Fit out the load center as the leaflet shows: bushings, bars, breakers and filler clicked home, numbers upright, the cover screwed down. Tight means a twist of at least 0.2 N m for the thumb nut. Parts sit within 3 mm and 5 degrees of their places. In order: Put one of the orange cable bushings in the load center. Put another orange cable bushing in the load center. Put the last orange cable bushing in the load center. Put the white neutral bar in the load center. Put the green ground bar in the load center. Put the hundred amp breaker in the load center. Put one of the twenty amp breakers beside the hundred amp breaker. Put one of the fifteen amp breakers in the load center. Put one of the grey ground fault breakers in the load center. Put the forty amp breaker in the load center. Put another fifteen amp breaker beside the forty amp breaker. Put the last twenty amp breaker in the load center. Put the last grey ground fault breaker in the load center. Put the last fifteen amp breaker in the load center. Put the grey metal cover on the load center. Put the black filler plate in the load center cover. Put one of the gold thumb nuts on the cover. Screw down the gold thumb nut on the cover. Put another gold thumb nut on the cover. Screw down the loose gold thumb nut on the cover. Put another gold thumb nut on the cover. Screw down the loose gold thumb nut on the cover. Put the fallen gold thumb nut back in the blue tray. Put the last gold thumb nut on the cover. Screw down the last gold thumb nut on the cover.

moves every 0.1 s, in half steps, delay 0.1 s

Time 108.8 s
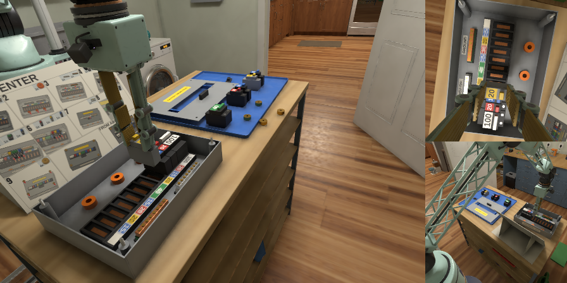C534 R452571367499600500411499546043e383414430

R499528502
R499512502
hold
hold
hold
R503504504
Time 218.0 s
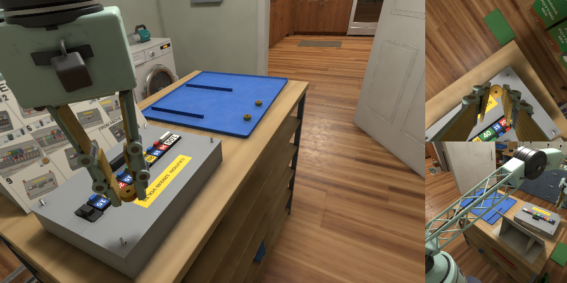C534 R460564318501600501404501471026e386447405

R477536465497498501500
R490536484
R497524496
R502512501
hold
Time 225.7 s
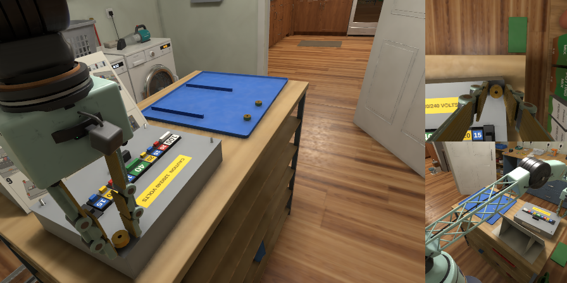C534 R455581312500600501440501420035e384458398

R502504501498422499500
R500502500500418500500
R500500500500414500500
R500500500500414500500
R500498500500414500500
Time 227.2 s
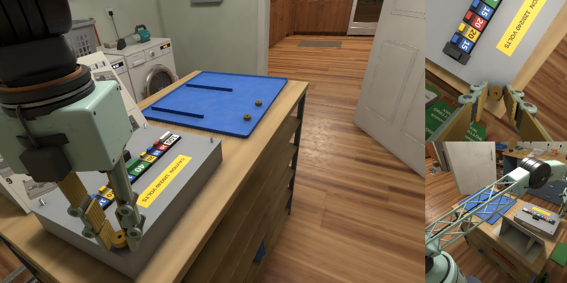C534 R455582312501600501600499503035e384458398

R500502500500416500500
R500500500500414500500
R501500498500414500500
R500500500498414499500
R499500502498414499500
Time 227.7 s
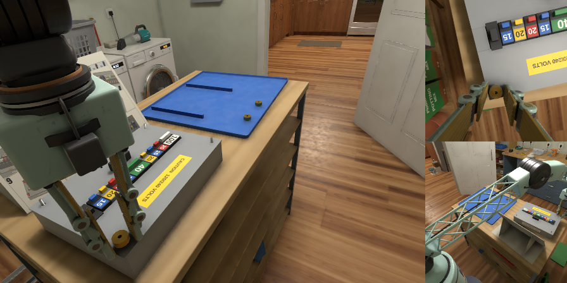C534 R455582312500600501569499572035e385458398

R499498502500414500500
R500500500500414500500
R501500498500414500500
R500500500500416500500
R500500500500414500500
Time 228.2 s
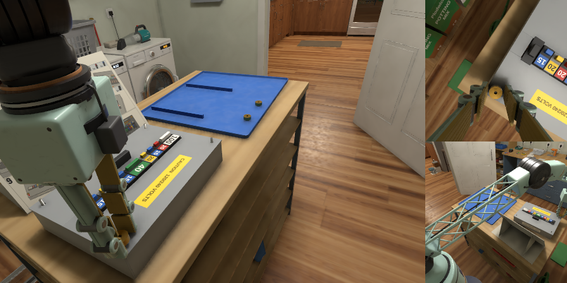C534 R455582312500600500499500600035e385458398

R500502500500414500500
R500500500499414497500
R500502500499416497500
R498498499498414499500
R500498500500414500500
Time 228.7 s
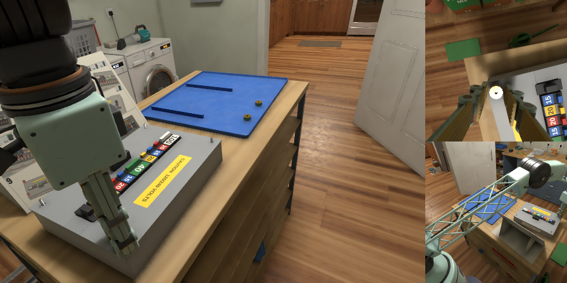C534 R455582312501600501430500571035e384458398

R502500501500414500500
R500500500500416500500
R500500500498414499500
R500502500500414500500
R500500500500414500500
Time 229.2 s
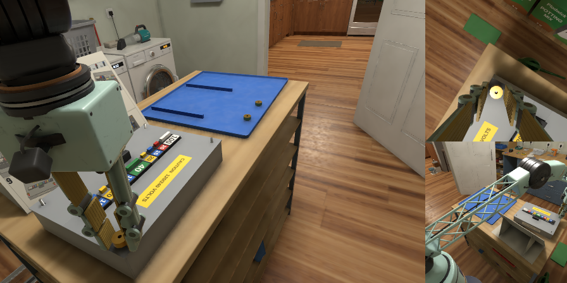C534 R455582312501600500400501502035e384458398

R500500500500428500500
R500500500500458500500
R500500500
hold
hold
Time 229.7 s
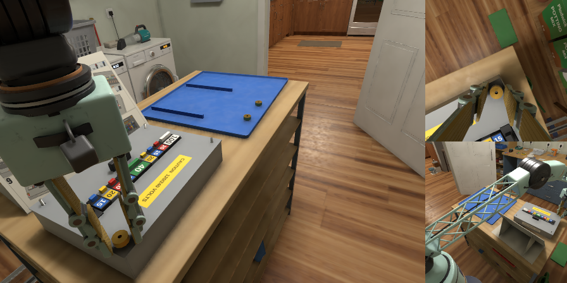C534 R455582312500600501411500454035e385458398

R500500500500500500465
R500500500
hold
hold
hold
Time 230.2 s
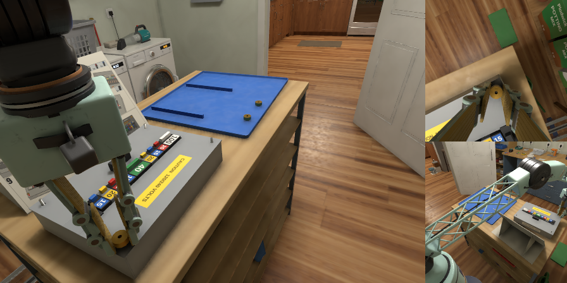C534 R455582312500600501411500454024e385458398

hold
R500500500500514500500
R500500500500544500500
R500500500500572500500
R500500500500584500500
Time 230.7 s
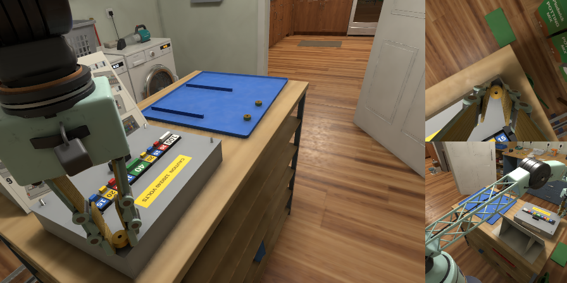C534 R455582312500600501406500466024e385458398

R500500500500586500500
R500500500500586500500
R500500500500586500500
R500500500502586501500
R500500500502586501500
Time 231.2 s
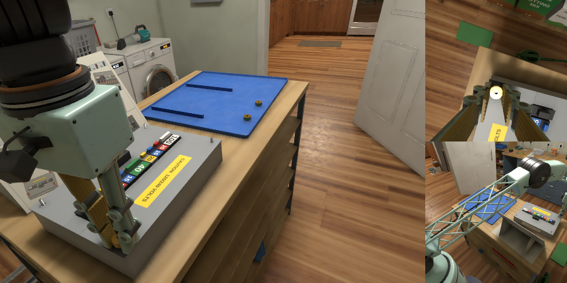C534 R455582312501600500409501541024e384458398

R500500500500586500500
R500500500500586500500
R500500500502586501500
R500500500502586501500
R500500500502586501500
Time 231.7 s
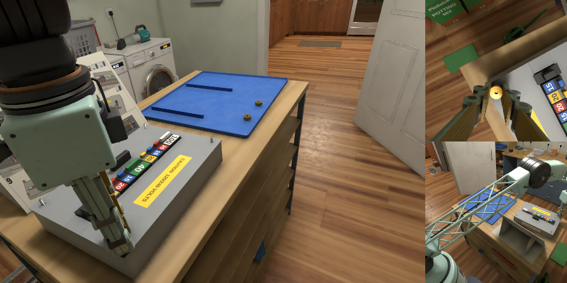C534 R455582312501600500464500593024e384457398

R499500502502586501500
R499500502502586501500
R499500502502586501500
R499500502502586501500
R499500502502586501500
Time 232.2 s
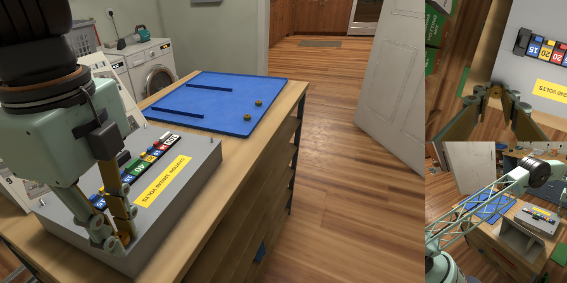C534 R455582312501600499539500592024e384457398

R499500502503586499500
R499500502503586499500
R499500502504586500500
R499500502504584500500
R499500502503584499500
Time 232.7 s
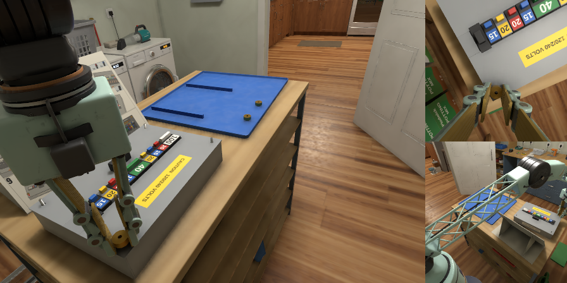C534 R455582312500600499592500538024e385457398

R499500502500586500500
R499500502502586501500
R501500503503586499500
R501500503500586500500
R499500502500586500500
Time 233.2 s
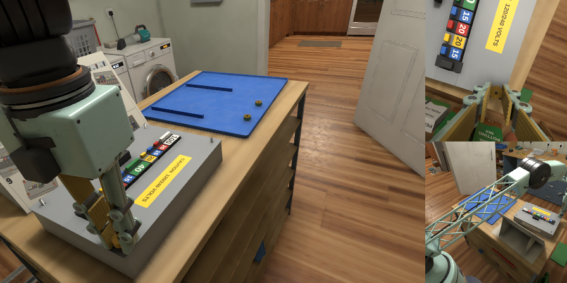C534 R455582312500600500593500463024e384458398

R499500502502586501500
R500500500503586499500
R501500503502586501500
R501500503502586501500
R502500501500586500500
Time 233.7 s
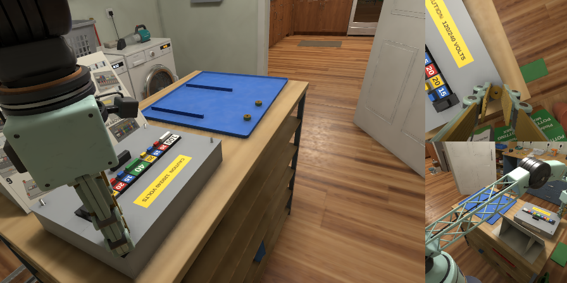C534 R455582312500600500541500409024e385458398

R500500500501586498500
R502500501502586501500
R502500501502586501500
R502500501500586500500
R500500500501568498500
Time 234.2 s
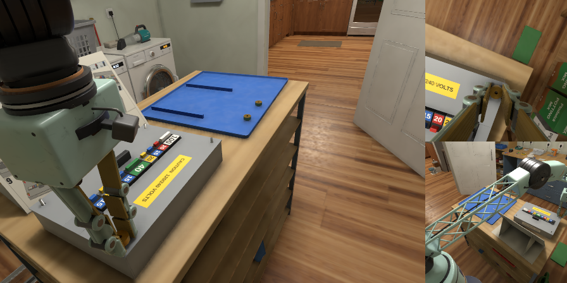C534 R455582312500600500465500406024e385458398

R500500500501534498500
hold
R502500501500500500500
hold
hold
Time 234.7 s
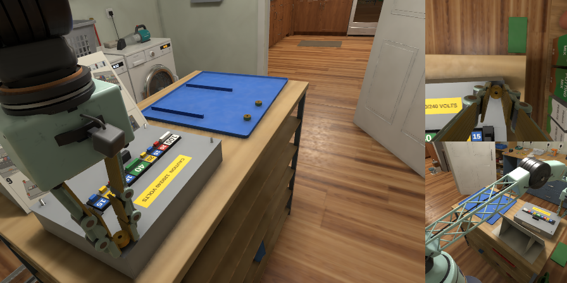C534 R455582312500600500439500421023e385458398

R500500500501500498511
hold
hold
hold
hold
